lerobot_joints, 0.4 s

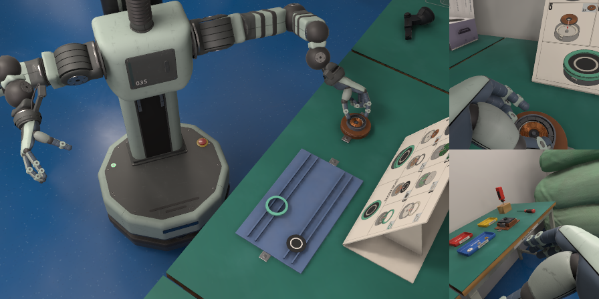R joints 158 94 73 140 73 12 24, 436 -302 1000, 63 63 -45, 72 -69 5, 81, tips 13 -10 103, 18 89 104, 3 90 105, -11 90 102. L joints 132 113 75 124 73 39 4, 409 538 836, 73 -12 -67, -17 -99 0, 27, tips 13 -12 104, 12 -66 106, 6 -37 63, -8 -33 55. Torso joints 523. Base. Camera 1316 -151 2089, -58 18 -80, 31 95 -1
{"right_j1.pos": 158.2, "right_j2.pos": 93.5, "right_j3.pos": 72.7, "right_j4.pos": 140.4, "right_j5.pos": 73.3, "right_j6.pos": 11.6, "right_j7.pos": 23.5, "right_grip.pos": 100, "right_thumb_x.pos": 12.5, "right_thumb_y.pos": -10.3, "right_thumb_z.pos": 103.3, "right_index_x.pos": 17.8, "right_index_y.pos": 89.0, "right_index_z.pos": 104.3, "right_middle_x.pos": 3.3, "right_middle_y.pos": 89.6, "right_middle_z.pos": 105.3, "right_ring_x.pos": -10.6, "right_ring_y.pos": 89.9, "right_ring_z.pos": 102.2, "left_j1.pos": 131.6, "left_j2.pos": 112.8, "left_j3.pos": 75.2, "left_j4.pos": 124.4, "left_j5.pos": 73.0, "left_j6.pos": 39.2, "left_j7.pos": 3.8, "left_grip.pos": 33, "left_thumb_x.pos": 12.5, "left_thumb_y.pos": -12.1, "left_thumb_z.pos": 104.4, "left_index_x.pos": 12.4, "left_index_y.pos": -66.3, "left_index_z.pos": 105.5, "left_middle_x.pos": 5.6, "left_middle_y.pos": -36.8, "left_middle_z.pos": 62.6, "left_ring_x.pos": -8.3, "left_ring_y.pos": -33.4, "left_ring_z.pos": 55.2, "t1.pos": 522.8, "forward.pos": 0.0, "left.pos": 0.0, "turn_left.pos": 0.0}

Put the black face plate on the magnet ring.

{"right_j1.pos": 158.2, "right_j2.pos": 93.5, "right_j3.pos": 72.7, "right_j4.pos": 140.3, "right_j5.pos": 73.4, "right_j6.pos": 11.5, "right_j7.pos": 23.5, "right_grip.pos": 100, "right_thumb_x.pos": 12.5, "right_thumb_y.pos": -10.3, "right_thumb_z.pos": 103.3, "right_index_x.pos": 17.8, "right_index_y.pos": 89.0, "right_index_z.pos": 104.3, "right_middle_x.pos": 3.3, "right_middle_y.pos": 89.6, "right_middle_z.pos": 105.3, "right_ring_x.pos": -10.6, "right_ring_y.pos": 89.9, "right_ring_z.pos": 102.2, "left_j1.pos": 130.4, "left_j2.pos": 110.8, "left_j3.pos": 76.0, "left_j4.pos": 124.6, "left_j5.pos": 73.9, "left_j6.pos": 39.3, "left_j7.pos": 6.6, "left_grip.pos": 34, "left_thumb_x.pos": 12.6, "left_thumb_y.pos": -11.9, "left_thumb_z.pos": 104.5, "left_index_x.pos": 12.5, "left_index_y.pos": -66.0, "left_index_z.pos": 105.5, "left_middle_x.pos": 5.7, "left_middle_y.pos": -36.8, "left_middle_z.pos": 62.7, "left_ring_x.pos": -8.4, "left_ring_y.pos": -33.4, "left_ring_z.pos": 55.3, "t1.pos": 522.1, "forward.pos": 0.0, "left.pos": 0.1, "turn_left.pos": 0.0}
